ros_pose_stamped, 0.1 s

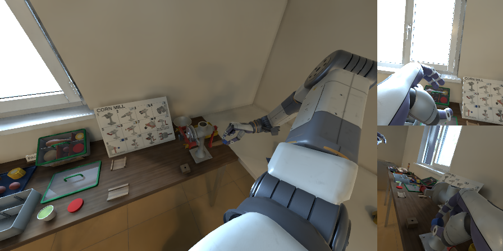R 340 -488 179, 20 64 -74, 72 42 55, 5, tips 16 32 123, 16 60 125, 7 45 62, -10 43 56, -22 42 50. L 439 263 340, 51 -72 -46, -80 -20 -57, 48, tips 15 -15 124, 24 -78 125, 6 -79 126, -10 -40 66, -21 -39 59. Head -40 38. Camera 116 -56 624, 60 -51 -61, -64 -76 0
right_pose: {position: {x: 0.3403, y: -0.4877, z: 0.1792}, orientation: {x: -0.408, y: -0.839, z: -0.355, w: 0.055}}
right_gripper: {position: 0.0052}
right_thumb: {thumb_x: 0.0157, thumb_y: 0.0322, thumb_z: 0.1235}
right_index: {index_x: 0.0159, index_y: 0.0597, index_z: 0.1250}
right_middle: {middle_x: 0.0068, middle_y: 0.0452, middle_z: 0.0619}
right_ring: {ring_x: -0.0101, ring_y: 0.0434, ring_z: 0.0555}
right_little: {little_x: -0.0219, little_y: 0.0423, little_z: 0.0503}
left_pose: {position: {x: 0.4391, y: 0.2634, z: 0.3396}, orientation: {x: 0.580, y: -0.629, z: 0.513, w: 0.067}}
left_gripper: {position: 0.0484}
left_thumb: {thumb_x: 0.0150, thumb_y: -0.0151, thumb_z: 0.1243}
left_index: {index_x: 0.0238, index_y: -0.0782, index_z: 0.1254}
left_middle: {middle_x: 0.0058, middle_y: -0.0788, middle_z: 0.1256}
left_ring: {ring_x: -0.0100, ring_y: -0.0401, ring_z: 0.0659}
left_little: {little_x: -0.0214, little_y: -0.0389, little_z: 0.0593}
head: {pan: -0.701, tilt: 0.658}

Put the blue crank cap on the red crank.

right_pose: {position: {x: 0.3560, y: -0.5070, z: 0.1848}, orientation: {x: -0.443, y: -0.792, z: -0.410, w: 0.090}}
right_gripper: {position: 0.0000}
right_thumb: {thumb_x: 0.0177, thumb_y: 0.0503, thumb_z: 0.1175}
right_index: {index_x: 0.0189, index_y: 0.0407, index_z: 0.1170}
right_middle: {middle_x: 0.0067, middle_y: 0.0459, middle_z: 0.0616}
right_ring: {ring_x: -0.0102, ring_y: 0.0437, ring_z: 0.0556}
right_little: {little_x: -0.0215, little_y: 0.0424, little_z: 0.0501}
left_pose: {position: {x: 0.4395, y: 0.2634, z: 0.3395}, orientation: {x: 0.580, y: -0.629, z: 0.513, w: 0.068}}
left_gripper: {position: 0.0481}
left_thumb: {thumb_x: 0.0156, thumb_y: -0.0154, thumb_z: 0.1244}
left_index: {index_x: 0.0237, index_y: -0.0780, index_z: 0.1254}
left_middle: {middle_x: 0.0058, middle_y: -0.0789, middle_z: 0.1255}
left_ring: {ring_x: -0.0100, ring_y: -0.0402, ring_z: 0.0661}
left_little: {little_x: -0.0208, little_y: -0.0388, little_z: 0.0586}
head: {pan: -0.699, tilt: 0.658}
